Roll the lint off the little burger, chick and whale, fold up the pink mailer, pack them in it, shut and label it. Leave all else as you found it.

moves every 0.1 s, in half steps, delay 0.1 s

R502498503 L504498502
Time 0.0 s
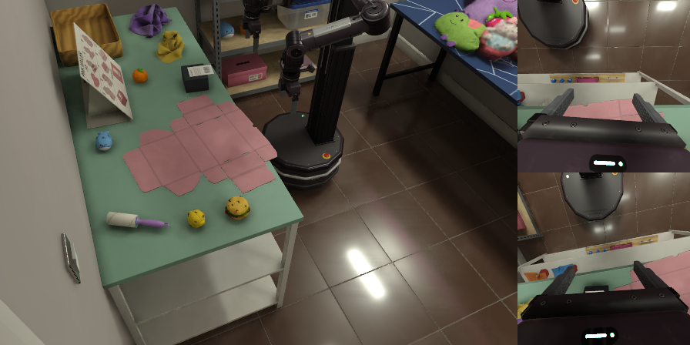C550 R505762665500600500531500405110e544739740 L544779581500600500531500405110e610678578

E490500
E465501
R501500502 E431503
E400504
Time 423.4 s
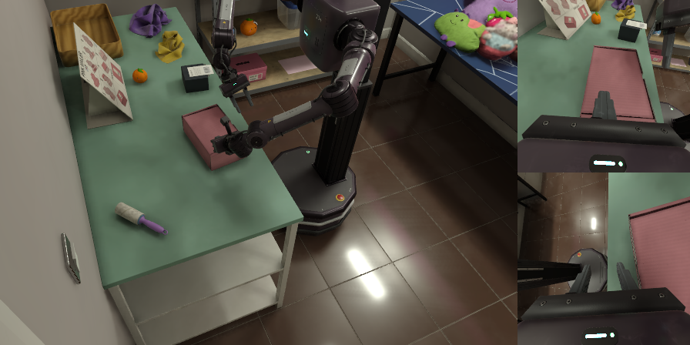C550 R501780574545583468416527453047e483692670 L474782531457556571586500552000e576702501

B464470499
B472477499
B483486500
B493494500
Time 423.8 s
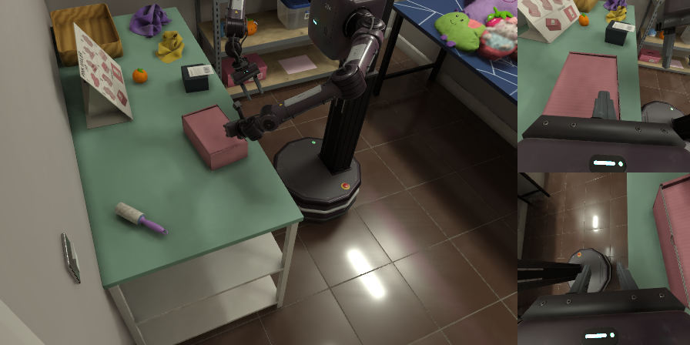C550 R511780594545583468416527453047e493693688 L484782552457556571586500552000e584703520

hold
hold
hold
hold
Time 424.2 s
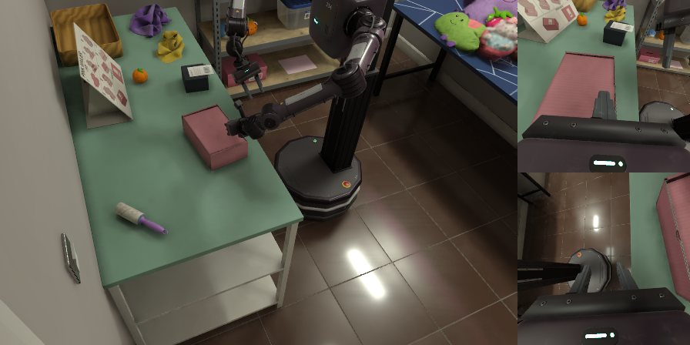C550 R512781597545583468416528453047e494693690 L485783554457556571586500552000e585703522

hold
hold
hold
hold
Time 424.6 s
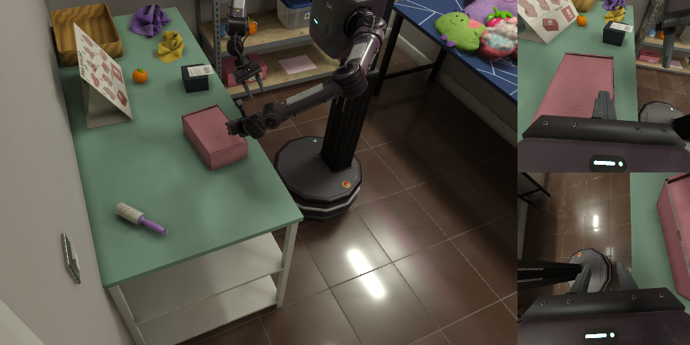C550 R513780598545583468416527453047e494693690 L486783555457556571586500552000e586703522

hold
R477504538508536508483
R450510574514572513500
R433518584506584511500
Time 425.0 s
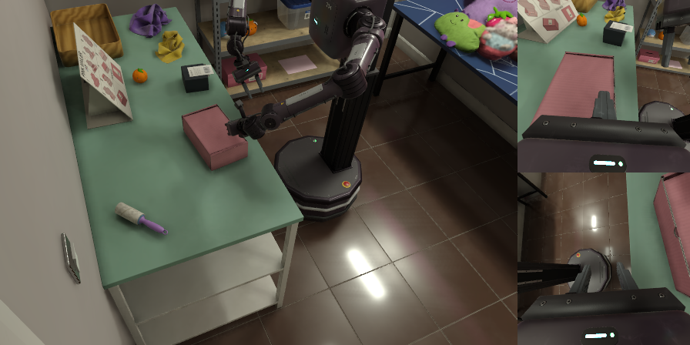C550 R512780598543584468414527456047e494693695 L486783555457556571586500552000e586703522

R426526575491582507500
R429526563476578500500
R433522554464574493500e551544624
R441516551454566486500
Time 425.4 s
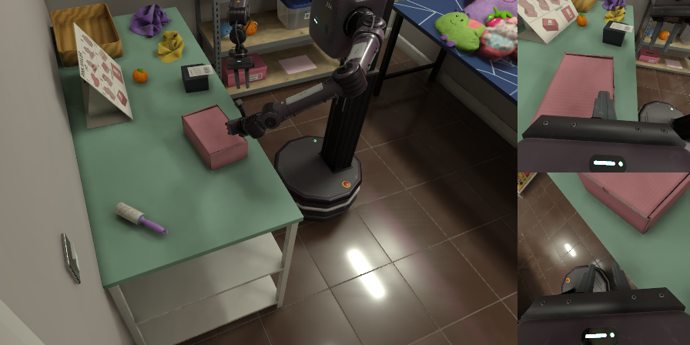C550 R495786616509584446405524521030e499700723 L486783555457556571586500552000e586703522

R447510551447560481500
R453502554445556476500
R458496556442554473500
R463490560442552468500
